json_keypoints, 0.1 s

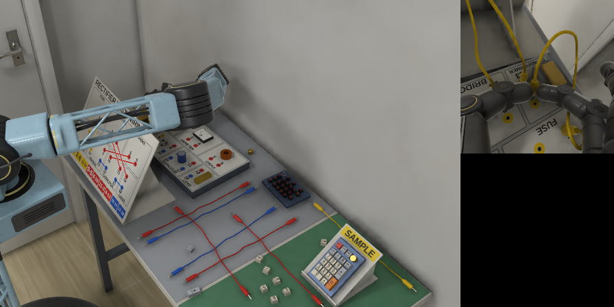R 657 234 80, -63 49 -60, 53 84 12, 3, tips 0 -17 160, 30 93 177, 0 9 161, -30 93 177. Base. Camera -204 -1207 1358, 49 58 -65, 76 -64 1
{"arm": {"points": [733.2, 175.6, 152.5, 651.2, 224.6, 79.0, 663.2, 243.7, 81.8], "thumb": [0.0, -17.5, 159.5], "index": [30.3, 93.1, 176.5], "middle": [0.0, 8.6, 161.2], "ring": [-30.3, 93.1, 176.5]}, "base": [0.0, 0.0, 0.000]}

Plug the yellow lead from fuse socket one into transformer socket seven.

{"arm": {"points": [735.1, 176.6, 153.7, 655.3, 225.5, 77.8, 665.8, 242.3, 80.2], "thumb": [0.0, -5.7, 151.7], "index": [30.3, 93.5, 176.5], "middle": [0.0, -8.5, 150.6], "ring": [-30.3, 93.4, 176.5]}}
